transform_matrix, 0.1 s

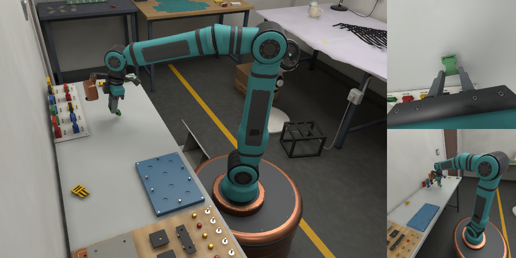R 404 -464 911, 16 -13 -98, 37 93 -6, 33. Base. Camera 1007 482 1632, -61 -51 -60, -66 75 4
matrix: -0.917 0.365 0.162 0.404 0.347 0.929 -0.131 -0.464 -0.198 -0.064 -0.978 0.911; gripper: 0.033
base: 0.000 0.000 0.000

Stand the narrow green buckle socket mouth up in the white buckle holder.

matrix: -0.863 0.372 0.342 0.384 0.307 0.923 -0.231 -0.557 -0.402 -0.094 -0.911 0.919; gripper: 0.000
